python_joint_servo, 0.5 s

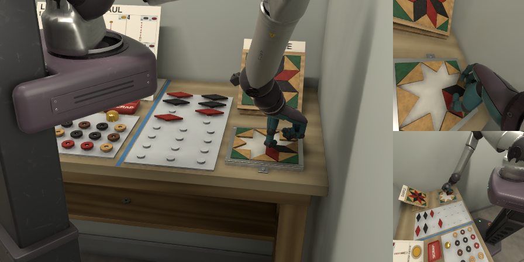R joints 45 82 36 104 19 -36 -62, 533 -70 19, 0 1 -100, 100 -10 0, 22, tips 17 21 107, 17 72 108, 6 44 74, -10 40 66, -21 39 59. Torso joints 901. Base. Camera -315 -735 608, 57 68 -46, 76 -65 0
arm.servo_j([0.792, 1.433, 0.633, 1.807, 0.327, -0.625, -1.083])
arm.gripper.move(0.022)
arm.move_thumb(0.017, 0.021, 0.107)
arm.move_index(0.017, 0.072, 0.108)
arm.move_middle(0.006, 0.044, 0.074)
arm.move_ring(-0.010, 0.040, 0.066)
arm.move_little(-0.021, 0.039, 0.059)
torso.move(0.901)
base.move(0.000, 0.000, 0.000)

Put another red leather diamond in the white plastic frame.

arm.servo_j([0.614, 1.442, 0.687, 1.867, 0.386, -0.725, -1.108])
arm.move_thumb(0.017, 0.020, 0.108)
torso.move(0.900)
